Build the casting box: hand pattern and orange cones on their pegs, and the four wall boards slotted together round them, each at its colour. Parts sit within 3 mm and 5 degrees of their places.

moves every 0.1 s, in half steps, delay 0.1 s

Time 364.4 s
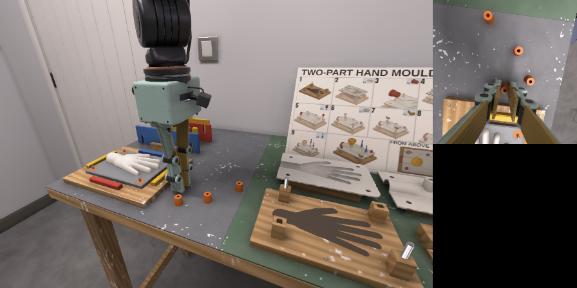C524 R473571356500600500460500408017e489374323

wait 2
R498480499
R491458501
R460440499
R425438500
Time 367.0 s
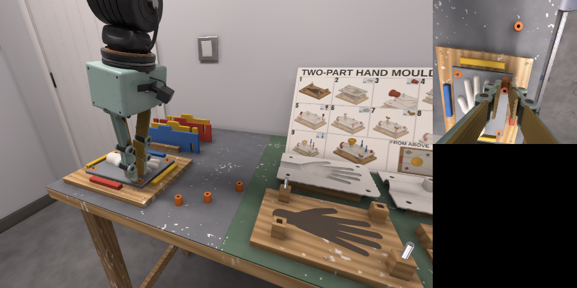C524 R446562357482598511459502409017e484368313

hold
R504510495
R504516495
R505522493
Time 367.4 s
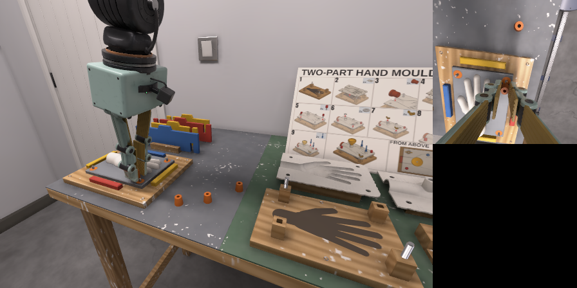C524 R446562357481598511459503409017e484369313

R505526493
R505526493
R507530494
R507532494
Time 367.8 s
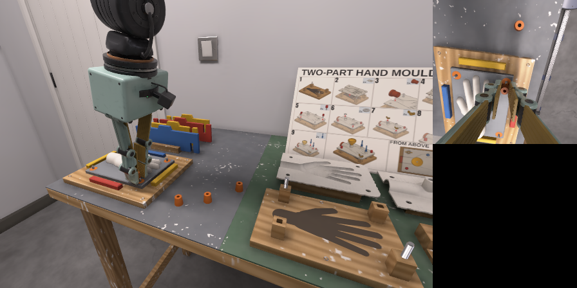C524 R446564357481597512459503409017e483370314

hold
hold
R505518493
R505506493
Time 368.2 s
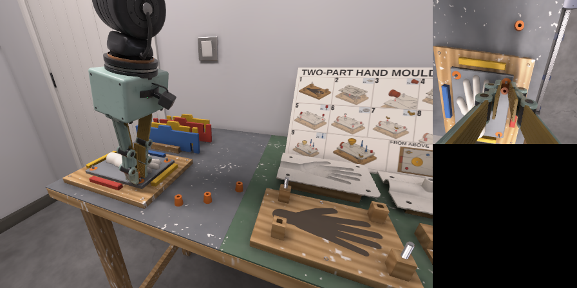C524 R446564357481597512459503409017e483370314

R505496493
R505488493
R505486493
hold
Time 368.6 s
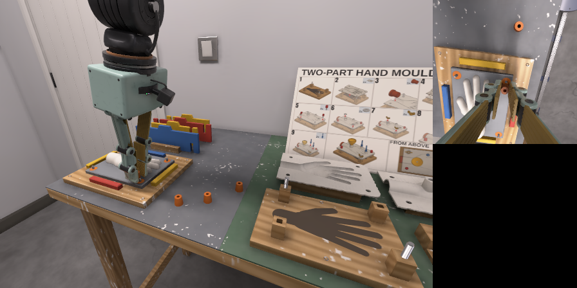C524 R447562357482598510460502409017e484369314

hold
hold
R500506496497498497500
R499508497496500494500
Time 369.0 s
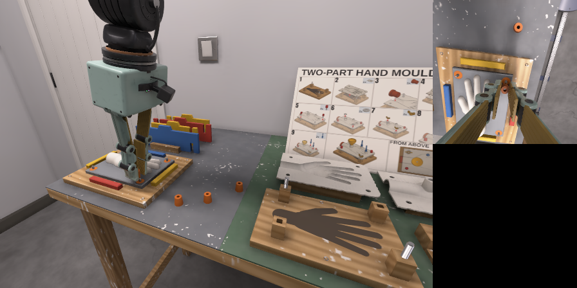C524 R447561357482598511459502409017e485368312

R497510497494500493500
R497508497496500494500
R499506497496500494500
hold
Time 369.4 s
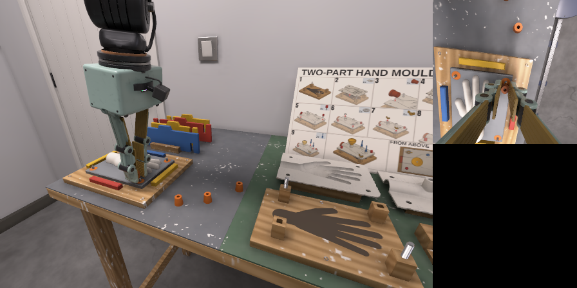C524 R446563357487599506460500408017e482370314

hold
hold
hold
R503508499
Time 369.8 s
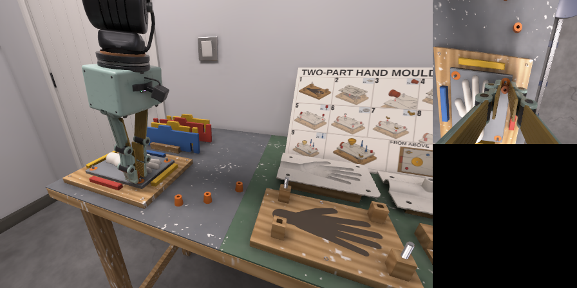C524 R446563357487599507460501409017e482370314

R503514499
R503520499
R503526499
R503532499
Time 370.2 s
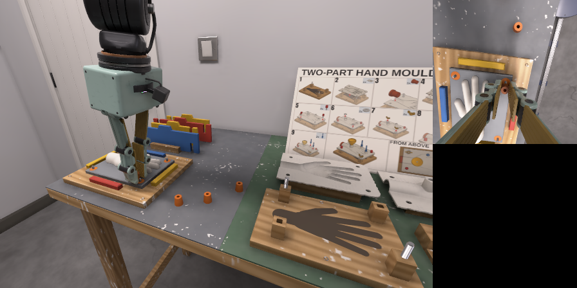C524 R446564357487599507460501409017e482371314

R503536499
R503536499495500496500
hold
hold
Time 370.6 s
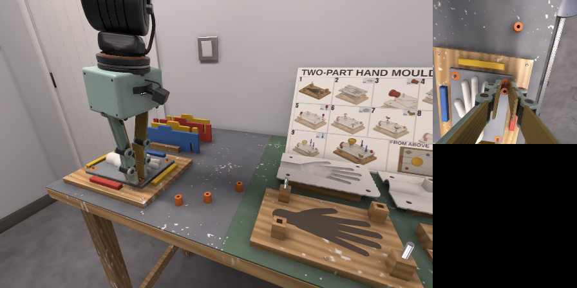C524 R446564357487599508460502409017e481371314

R503520499
R502508501
R503496499
R503488499
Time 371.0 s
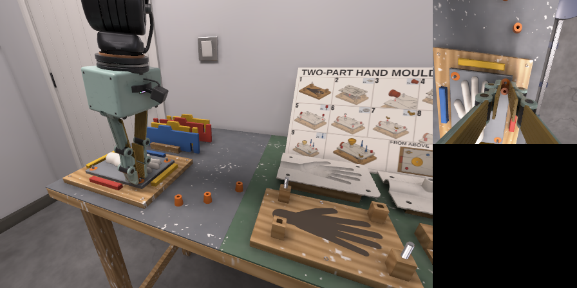C524 R446564357489599506459501409017e481371314

R503486499
hold
hold
R501500498
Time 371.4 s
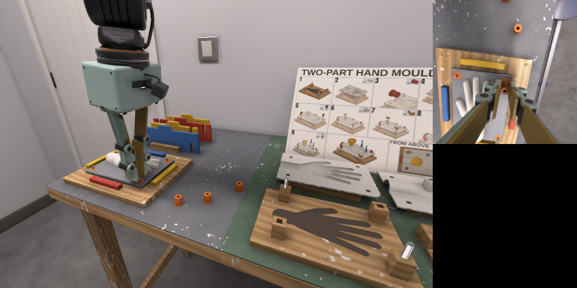C524 R446562357488599506460501408017e482370313

hold
R502496494495500491500
R507494494490500483500
R511494494490500481500
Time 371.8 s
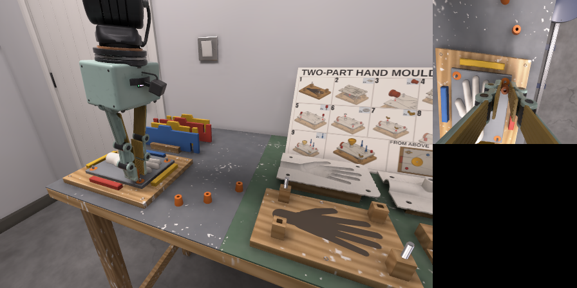C524 R446561356492600503460499408017e482370313

R510498497497500490500
hold
R507502498501500498500
hold
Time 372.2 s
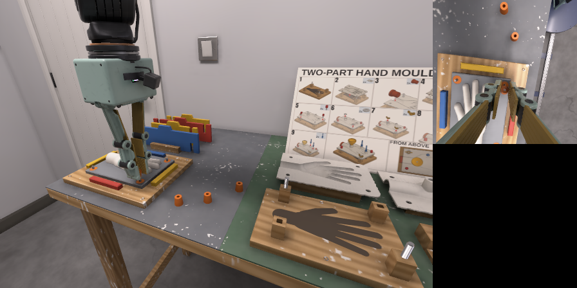C524 R448561356498600500460499409017e479370312

hold
R495502502
R490506503
R488512504
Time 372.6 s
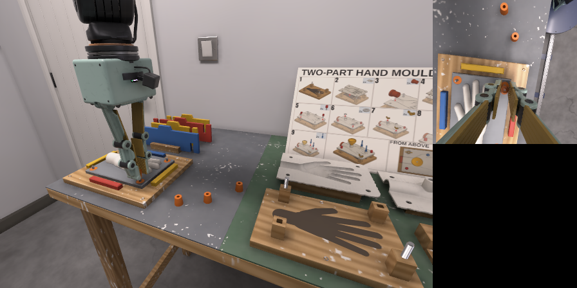C524 R448561356500600500459499409017e479371313

R490518503
R493524502
R498528499
R501530498
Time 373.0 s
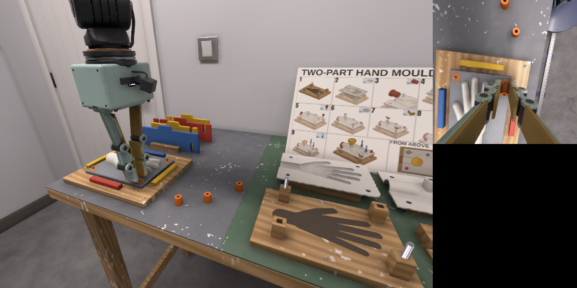C524 R446563357499600500460500409018e477372314

R501538498
R501540498
R501536498
R498530499
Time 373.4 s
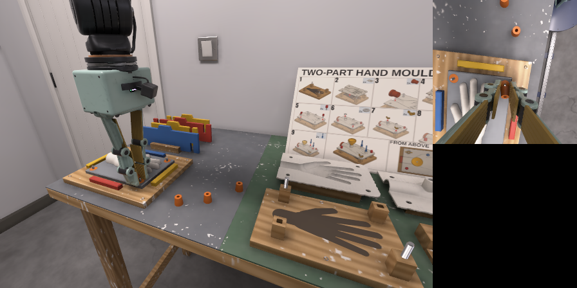C524 R446565357500600500459500409018e476374315

hold
hold
R500514500
R500498500
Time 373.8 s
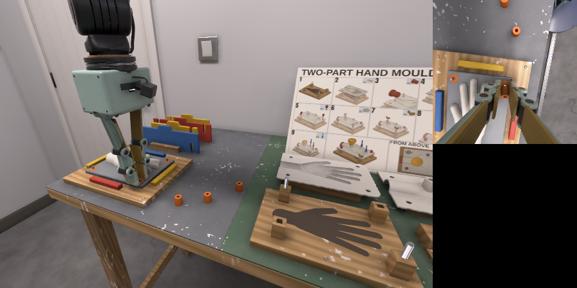C524 R446565357500600500459500409017e476374315

R506476500
R517454500
R545456500501500503500
R573478501500500504500
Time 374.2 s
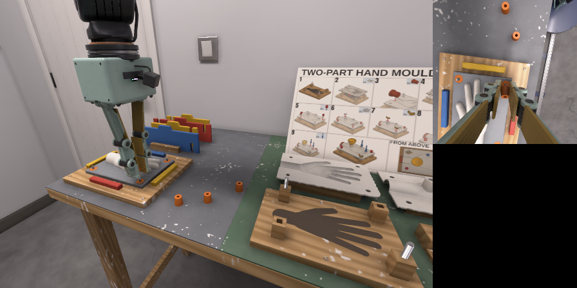C524 R449559357499600500460500408017e479370312

R592496500502500505500
R594506501502500505500
R575528500503500503500
R552552499502500501500
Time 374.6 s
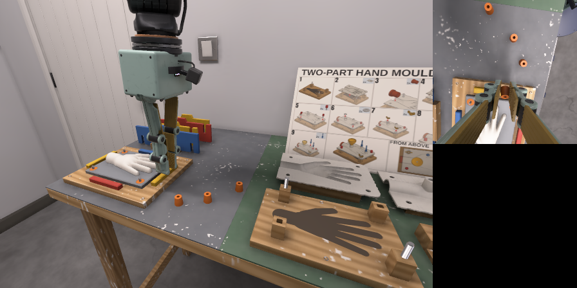C524 R468558357493600502460499408017e493365313

R526558499503500499500
R509546499
R501532498
R501522498
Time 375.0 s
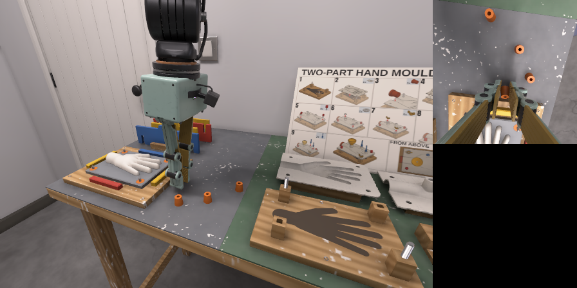C524 R473569357492600504460500408017e494371322

R501512498
R500502500
hold
hold
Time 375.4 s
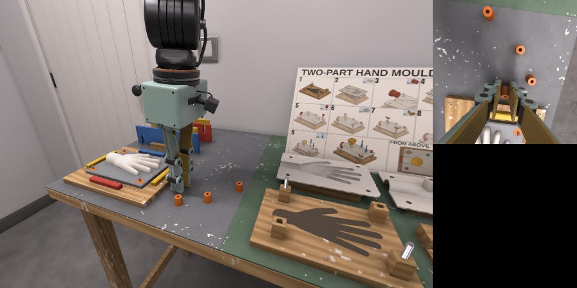C524 R473571357492600504460501408017e493373324

R500500500500500500512
hold
hold
hold
hold
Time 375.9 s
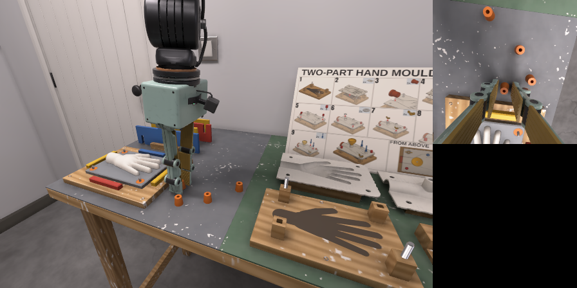C524 R473571357492600504460501408030e493373324

hold
R501500498497500497500
R503498499495500491500
R504498500495500490500
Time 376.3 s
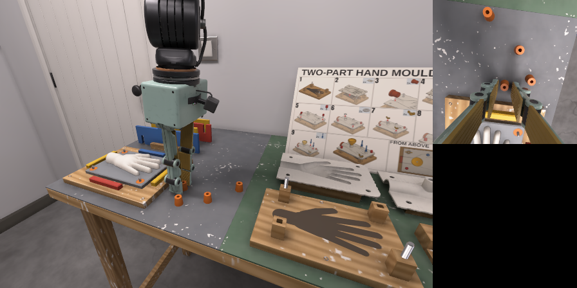C524 R473571356493600503460500408030e493373324

R507498498495500490500
R507500498
hold
hold
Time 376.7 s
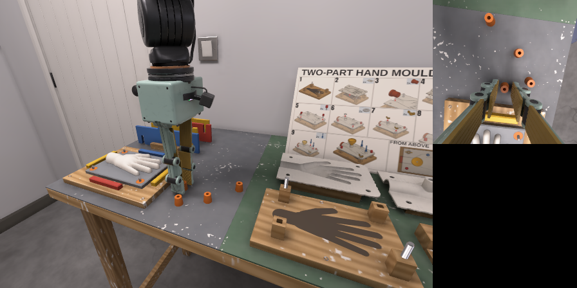C524 R474570356500600500460500408030e491374324

R498500499501500498470
hold
hold
hold
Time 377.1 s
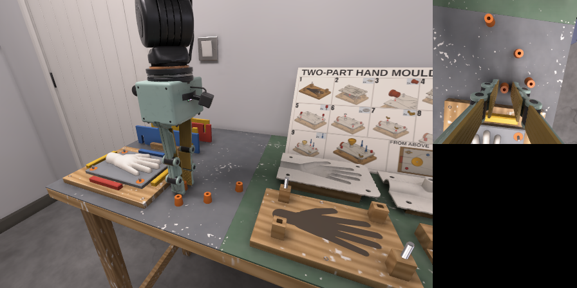C524 R474571356500600500460500408025e490374323

hold
hold
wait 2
R500486500
R497470501
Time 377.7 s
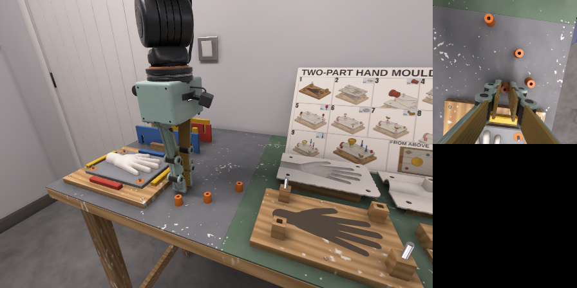C524 R474571356500600500460500408017e490374323

R478450500
R454442501
R425450500
R406470499
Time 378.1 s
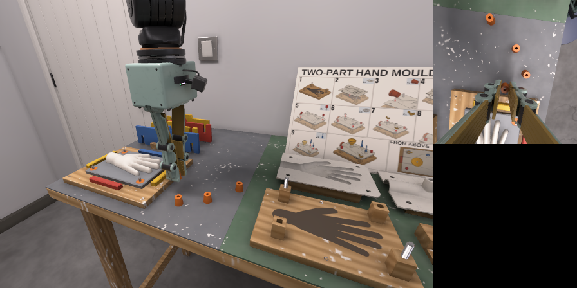C524 R469561356500600501460501409017e491368315

R408492500
R425504500
R451514500
R475518499
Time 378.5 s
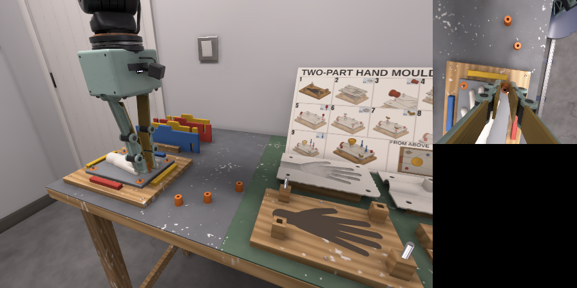C524 R451557357502600500460501408017e481369311

R491512501
R498504499
hold
hold
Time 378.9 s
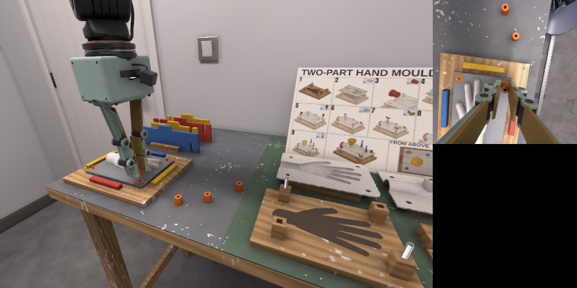C524 R448560356501600500460500408017e479370312

R500506500
R500512500
R498518499
R500518500
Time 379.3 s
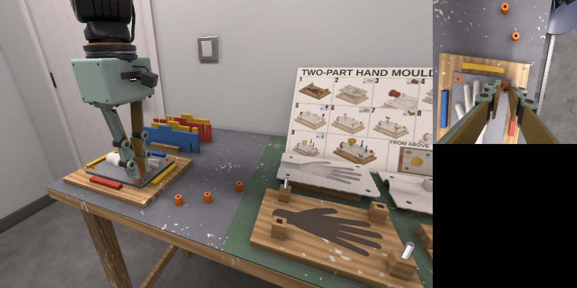C524 R448561356500600500460500408017e478371313

R500516500
R500512500
R500508500
R500504500
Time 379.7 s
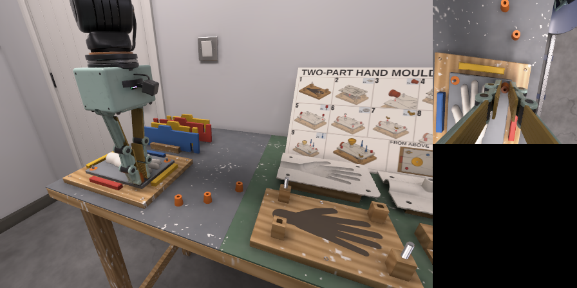C524 R447564356500600500460500408017e477373315

hold
hold
R500504500500500500511
hold
hold
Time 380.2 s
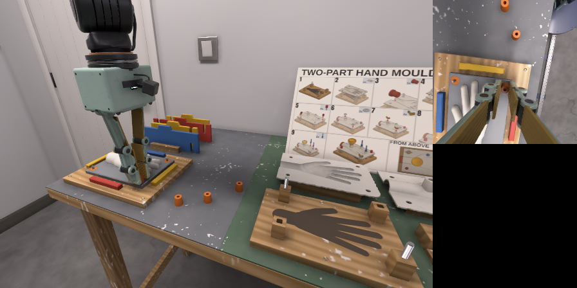C524 R447564356500600500460500408017e477373315

hold
hold
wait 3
R500482500
R503462499500500500506
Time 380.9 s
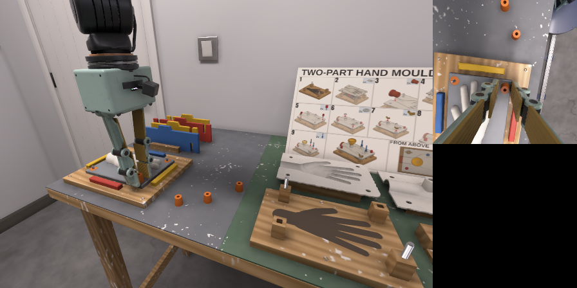C524 R447565356500600500460500408028e477373315

R517446490
R538448480
R570474463
R594508451
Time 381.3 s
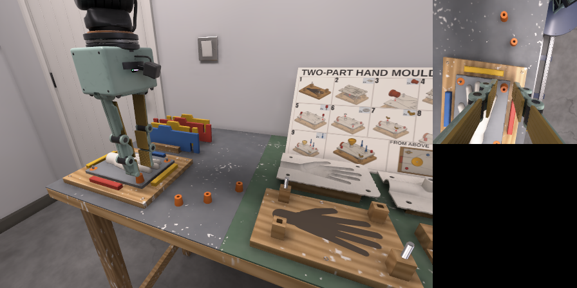C524 R451555354500600500460501408034e483366308

R594534453
R578540460
R551538473
R527530485
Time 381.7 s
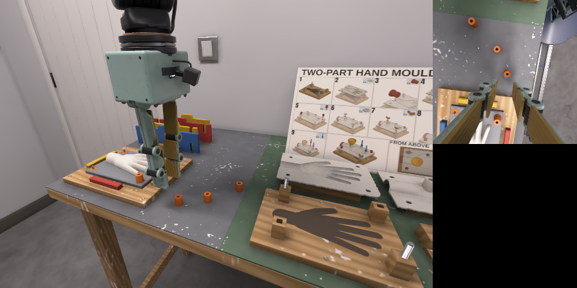C524 R470559345499600501460500408034e491364309

R509516493
hold
hold
hold
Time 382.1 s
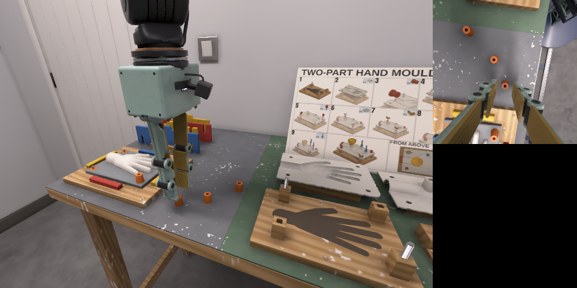C524 R474563343500600500460500408034e491366312

R500518500
R500532500
R499536502
R501526498
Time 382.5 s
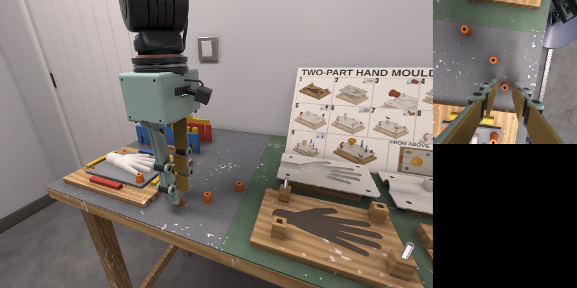C524 R474567343500600500460500408034e489368315

R500514500
hold
hold
R500500500500500500466
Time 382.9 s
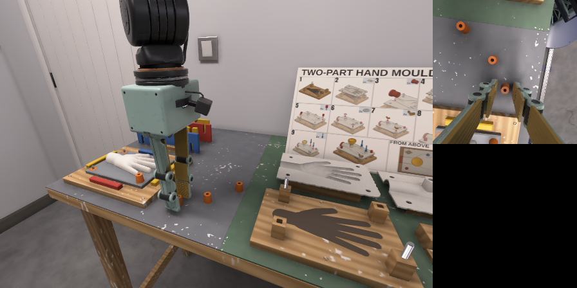C524 R474570343500600500460500408034e487371318

hold
hold
hold
hold
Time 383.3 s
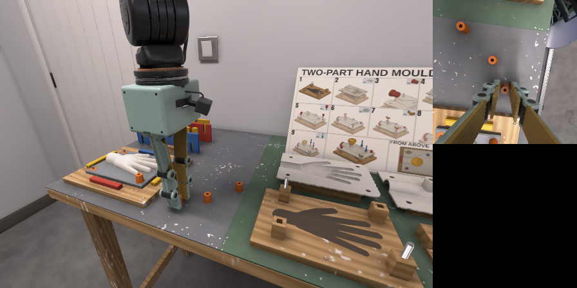C524 R474570343500600500460500408018e487371318

hold
hold
hold
R500484500
R495466502
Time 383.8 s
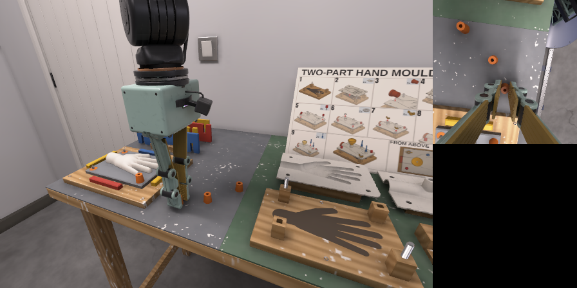C524 R474570343500600500460500408017e487371318

R474444511
R445432526
R418438539
R399456548
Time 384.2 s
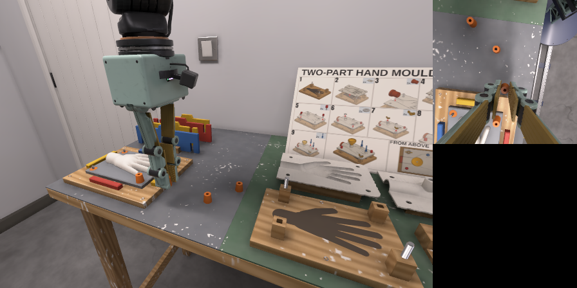C524 R466557346501600500460501408017e489364309

R389474553
R385484552
R384494553
R386500554
